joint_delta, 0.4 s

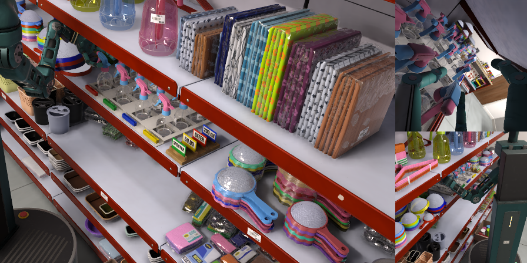R joints -99 37 98 -66 -97 124, 246 427 517, 93 -33 -18, -25 -90 36, 86, tips 0 -41 152, 63 37 152, -35 20 153. Torso joints 588. Base. Camera 940 -1126 1315, -14 82 -56, 96 25 12

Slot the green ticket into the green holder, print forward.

R528425670462574454499t500500500i501500500m500500500 B500500500
